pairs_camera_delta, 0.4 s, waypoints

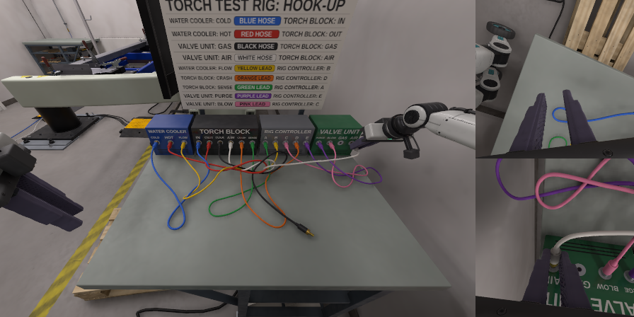R 470 -49 687, 1 22 97, -100 0 1, 14. L -327 114 342, 17 68 72, -53 -55 64, 27. Base. Head 1 41. Camera 489, 0 -76 -65

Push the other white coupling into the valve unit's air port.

R: position x=+2 y=-8 z=+9 rotation rx=+0.3 ry=+0.2 rz=-0.3 grip=-14 | L: position x=+0 y=+0 z=+0 | base forward=+0 left=+0 turn_left=+0.0
